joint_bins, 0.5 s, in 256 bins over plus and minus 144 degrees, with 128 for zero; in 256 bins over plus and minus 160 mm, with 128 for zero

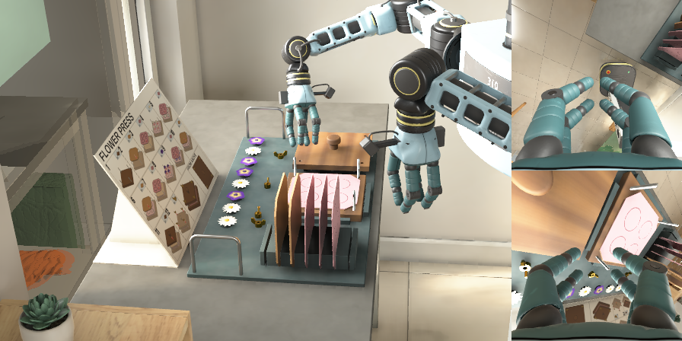R joints 91 102 -104 102 -64 73 80, 356 -434 103, 9 47 -88, -6 88 47, 43, tips 19 -30 131, 19 30 131, -19 30 132, -19 -30 131. L joints 115 65 -88 115 -69 107 -37, 392 259 316, 0 0 -100, 0 -100 0, 8, tips 19 12 131, 19 -12 131, -19 -12 131, -19 12 131. Torso joints 687. Base. Camera 931 1372 1028, -21 -86 -47, -96 27 -5

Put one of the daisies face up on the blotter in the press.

128 116 131 111 117 135 98 99 128 128 128 128 128 128 128 128 128 128 128 128 128 128 128 128 128 128 128 17 128 128 128 128 128 128 128 128 128 128 128 128 128 128 128 128
